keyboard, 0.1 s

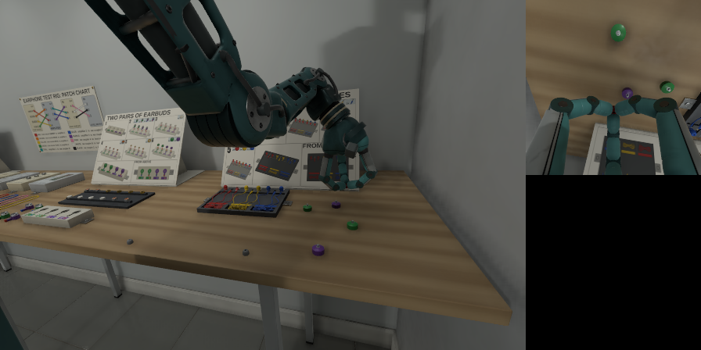R 174 208 509, 9 99 7, -77 2 64, 6, tips 0 -11 136, 10 6 135, -10 6 136. Base. Camera 255, -3 30 95, 100 10 0

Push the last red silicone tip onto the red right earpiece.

> a22 w12 q5 x6
